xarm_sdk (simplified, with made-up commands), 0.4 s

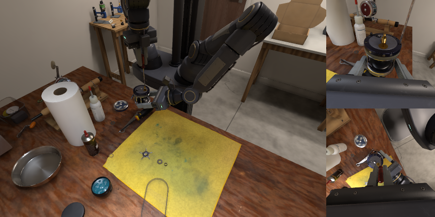R 383 88 242, 0 0 -100, -91 42 0, 11. L 413 99 71, 31 -89 -34, -95 -32 -1, 69. Base. Camera 863 514 594, -60 -41 -69, -56 83 0
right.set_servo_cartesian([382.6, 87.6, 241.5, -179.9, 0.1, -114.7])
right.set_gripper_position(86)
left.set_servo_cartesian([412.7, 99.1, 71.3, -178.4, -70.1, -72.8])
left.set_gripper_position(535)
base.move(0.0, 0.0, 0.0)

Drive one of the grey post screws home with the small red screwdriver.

right.set_servo_cartesian([379.7, 89.6, 240.2, -179.9, 0.0, -170.9])
right.set_gripper_position(0)
left.set_servo_cartesian([412.3, 99.1, 73.2, -179.3, -70.4, -71.9])
left.set_gripper_position(459)
